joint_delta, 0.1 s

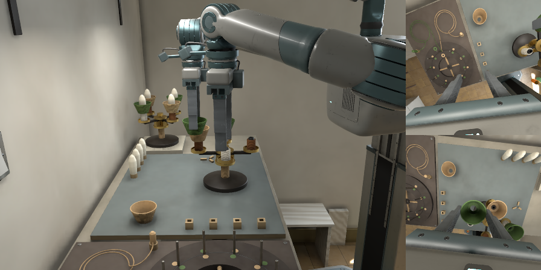R joints 106 10 -94 82 -74 90 -94, 623 30 265, 1 0 -100, -25 -97 0, 74. L joints 103 49 -84 100 -78 104 -148, 594 299 295, 0 0 -100, -36 -93 0, 70. Torso joints 740. Base. Camera 761 1056 564, -15 -94 -31, -99 17 -3

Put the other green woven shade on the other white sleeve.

R497508514625501481507498 L499500500500499499500500 T501 B500500500
